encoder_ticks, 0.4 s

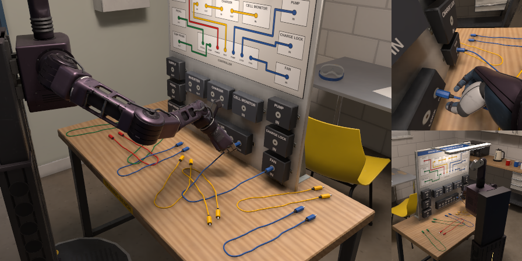R joints 58 46 -74 89 32 -65 150, 618 -236 904, 58 42 -70, 21 -91 -37, 14, tips 12 21 105, 13 59 105, 5 36 62, -8 34 55, -18 32 49. Torso joints 711. Base. Camera 45 -1301 1568, 34 83 -45, 93 -38 0
2712,2577,1202,3056,2412,1306,3755,14,12,21,105,13,59,105,5,36,62,-8,34,55,-18,32,49,711,0,0,2048

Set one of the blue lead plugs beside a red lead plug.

2686,2719,1200,3253,2437,1293,3822,15,13,19,105,13,58,105,5,36,63,-8,34,55,-18,33,49,711,0,0,2047
